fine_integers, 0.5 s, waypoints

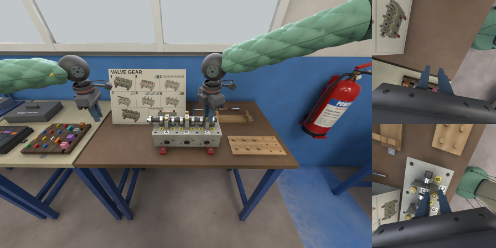R 640 -92 163, 0 0 -100, -87 -49 0, 21. L 657 389 152, 0 -1 -100, -100 -9 0, 21. Base. Head 0 39. Camera 147 3 532, 77 0 -64, 0 -100 0
63984,-9191,16278,-27079,15909,46,2103,65671,38926,15180,23177,-21118,37,2063,0,0,0,0,6815

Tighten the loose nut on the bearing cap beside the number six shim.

64023,-9239,16224,-31395,-355,-18,2103,65699,38873,15163,23180,-21123,18,2063,4,-1,-3,-5,6816
